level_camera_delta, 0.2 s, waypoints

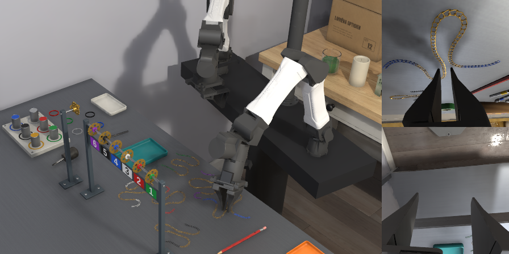R 119 1029 1656, -3 100 -3, 50 -1 -87, 75. L 135 1118 1217, -22 85 -49, 91 0 -41, 15. Camera 1982, 2 57 82, 100 -3 0

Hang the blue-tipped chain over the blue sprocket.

R500500500 L499500499499500500487
